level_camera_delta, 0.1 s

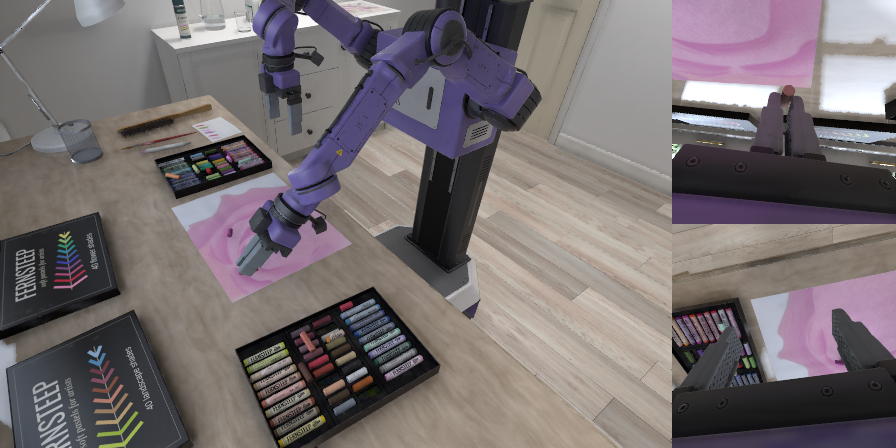R -122 406 873, 0 100 0, 57 0 -82, 94. L -167 530 521, -63 74 -24, 36 0 -93, 10. Camera 581, 0 64 77, 100 0 0

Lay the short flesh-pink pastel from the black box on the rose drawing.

R500500500 L503483551500512500499
